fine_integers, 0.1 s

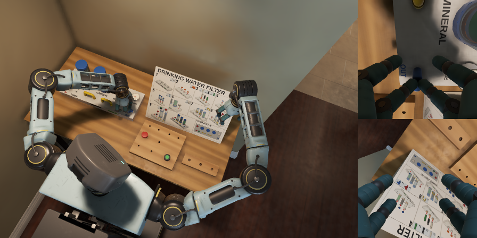R 522 -314 308, 0 0 -100, -64 77 0, 60, tips 19 -38 131, 19 38 131, -19 38 131, -19 -38 131. L 489 175 77, 0 -1 -100, 100 2 -1, 37, tips 18 26 131, 19 -27 132, -19 -7 132, -19 9 132. Base. Camera -33 -218 1322, 41 9 -91, 36 -93 8
52223,-31355,30836,-10672,29533,-34,6018,1864,-3805,13096,1857,3833,13125,-1857,3837,13083,-1857,-3766,13115,48888,17476,7710,21968,22402,-173,3684,1841,2624,13124,1857,-2680,13155,-1857,-691,13216,-1857,863,13179,0,0,0

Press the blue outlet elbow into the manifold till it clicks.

52270,-31345,30870,-10672,29526,-57,5970,1864,-3825,13094,1857,3796,13123,-1857,3845,13075,-1857,-3856,13112,49004,17519,8309,22007,22476,-9,3641,1841,2606,13122,1857,-2646,13150,-1857,-1092,13116,-1857,711,13051,5,4,5
